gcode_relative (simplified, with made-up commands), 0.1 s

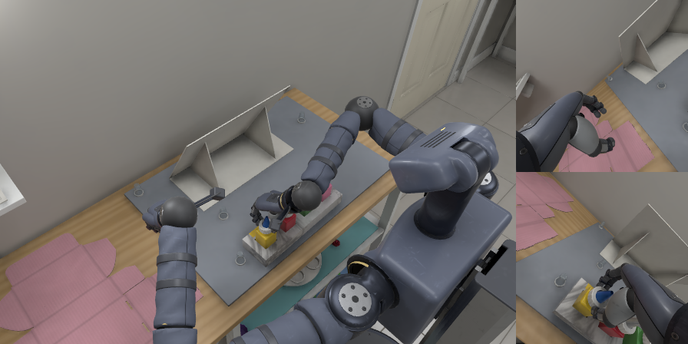R 421 104 987, 0 1 -100, 99 16 1, 33, tips 15 22 124, 24 70 125, 6 70 125, -10 42 56, -22 42 51. L 493 349 1113, 1 0 -100, -100 10 -1, 48, tips 15 -15 125, 24 -78 126, 6 -78 125, -10 -41 66, -21 -39 59. Base. Camera -85 600 1985, 50 -45 -74, -67 -74 1

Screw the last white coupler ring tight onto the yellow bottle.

T1 G91 G1 X-0.1 Y-0.4 Z-0.1 A-0.1 B-0.2 C-9.4 S18.6
T2 G91 G1 X0.0 Y0.0 Z0.0 A0.0 B0.0 C0.0 S47.5
